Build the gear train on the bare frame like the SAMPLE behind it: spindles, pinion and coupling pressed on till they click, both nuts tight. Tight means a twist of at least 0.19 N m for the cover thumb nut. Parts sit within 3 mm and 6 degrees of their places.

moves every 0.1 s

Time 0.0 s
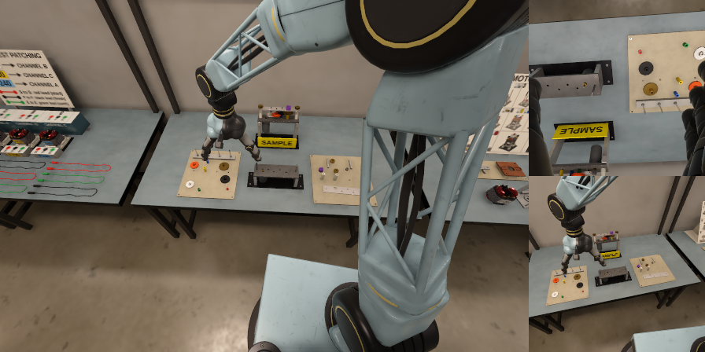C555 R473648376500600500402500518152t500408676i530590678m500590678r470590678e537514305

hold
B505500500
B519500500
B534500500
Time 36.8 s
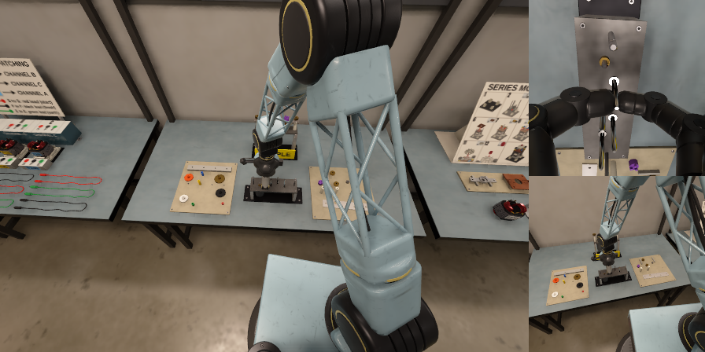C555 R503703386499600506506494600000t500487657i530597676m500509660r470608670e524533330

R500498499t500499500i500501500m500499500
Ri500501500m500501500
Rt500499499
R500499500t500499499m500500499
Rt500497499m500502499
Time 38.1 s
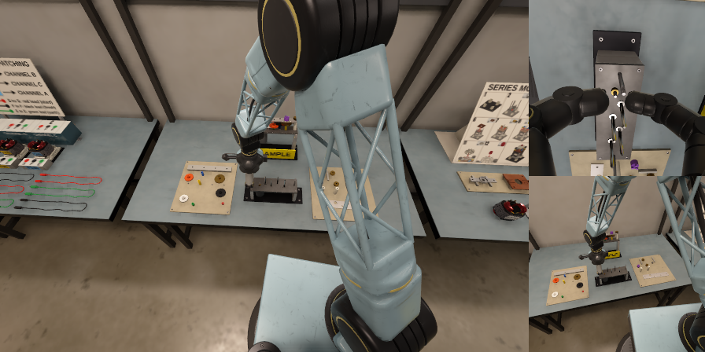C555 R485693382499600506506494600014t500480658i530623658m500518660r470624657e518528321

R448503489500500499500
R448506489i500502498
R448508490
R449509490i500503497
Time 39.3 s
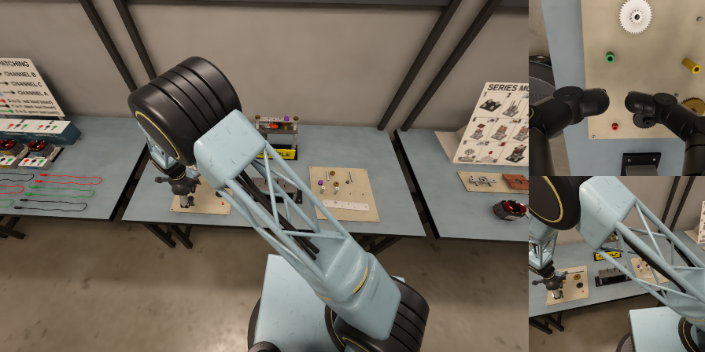C555 R421713369501600506506494600014t500480658i530622659m500518660r470624657e475553314

R485528497
R495519499
R500509500
hold
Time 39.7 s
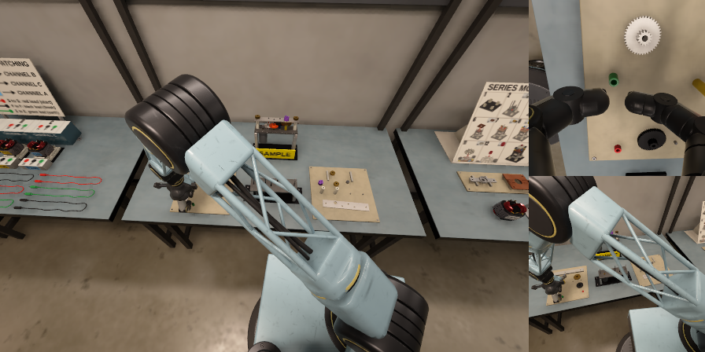C555 R419720369501600507506493600014t500480658i530622659m500518660r470624657e470560315

hold
hold
hold
R500509500
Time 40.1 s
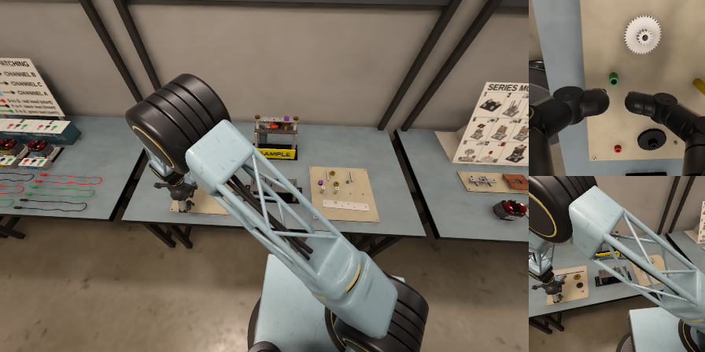C555 R419720369501600507506493600014t500480658i530622659m500518660r470624657e471560315

R501518500
R501520500
R500515500t500502499i500503497m500498500
R501509499t500505499m500495500
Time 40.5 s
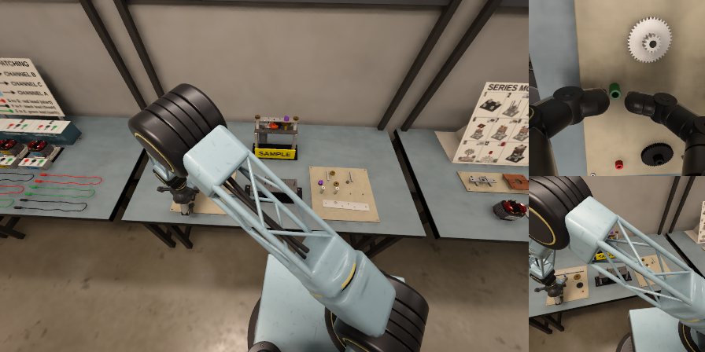C555 R419728369501600507506493600013t500481658i530622660m500517660r470624657e468565317

R501505500t500505500
Ri500503497m500495500
Rt500504500m500495500
Rt500499499m500499499
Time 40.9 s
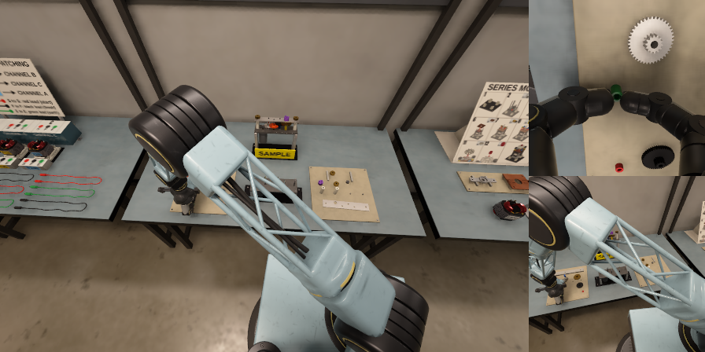C555 R419728369501600507506493600005t500485659i530621660m500513661r470624657e468566318

Rt500501498i500502498m500497497r500497502
R500499499i500499501m500496497r500493506
R502488500t500503498i500497502m500495498r500493506
R507476501t500504498i500495504m500494498r500492506
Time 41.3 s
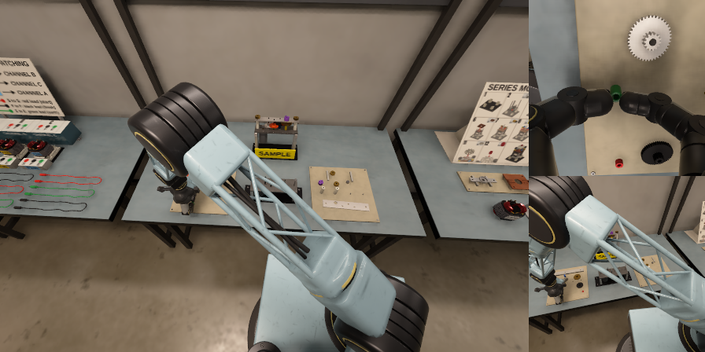C555 R420725369501600507506493600005t500484658i530618663m500513660r470618662e469565317

R521469503i500494505r500492506
R535467505t500505498i500492506m500493497r500492506
R544469507i500492505r500492505
R547471507r500492505
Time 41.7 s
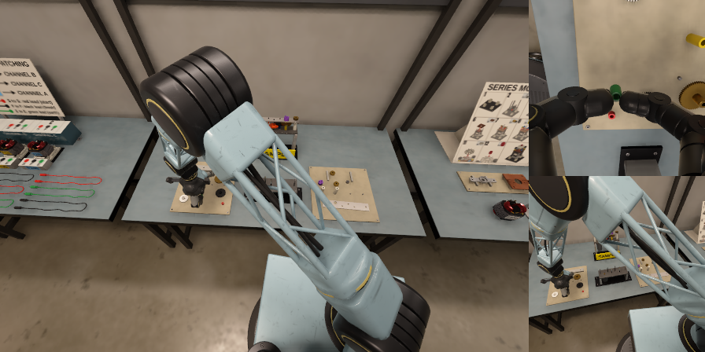C555 R435712371500600507506493600005t500484658i530607671m500512660r470609669e479551316

R548474507t500505497m500492496r500492505
R549475507i500503498r500492505
R550477508r500492504
R550477508
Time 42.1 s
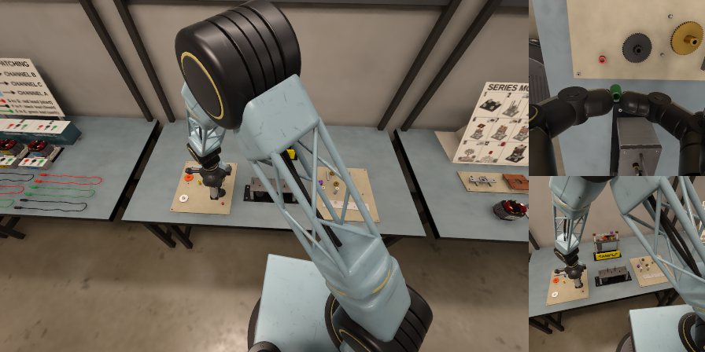C555 R456701374500600507506493600005t500484658i530604673m500512660r470599674e494539317

R550478508
R551479507r500496502
R552480507
R552481508
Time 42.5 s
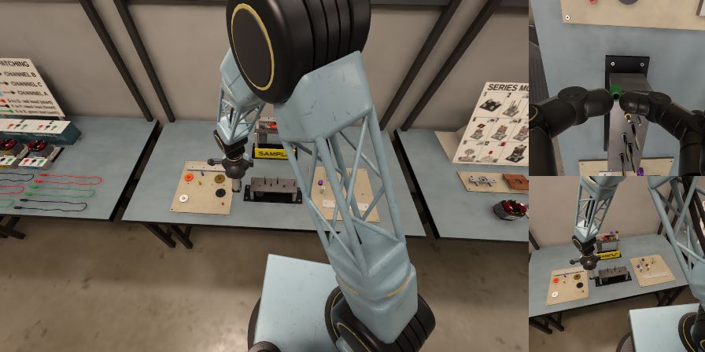C555 R479692377500600507506493600005t500484658i530604673m500512660r470595676e510529316

R552482508499500498500
R552483508
R552486508500500499500
R550490508
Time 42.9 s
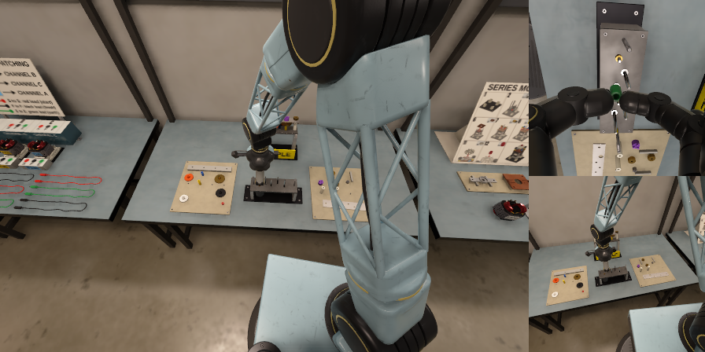C555 R501685381501600507506493600005t500484658i530605673m500512660r470594677e524522315

R537500506
R522509503
R508509501
R502504500
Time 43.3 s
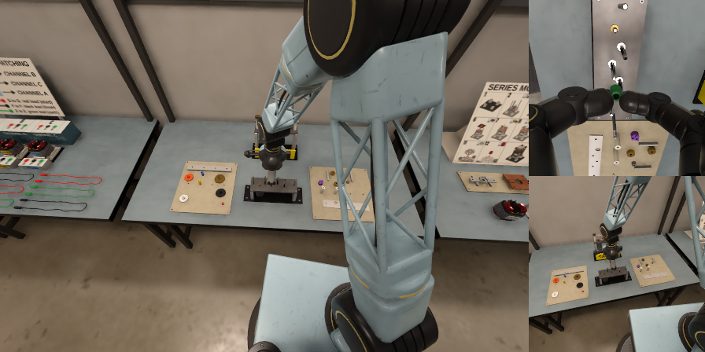C555 R510688382501600507506493600005t500484658i530605672m500512660r470594677e530522317

hold
R500499500
hold
hold
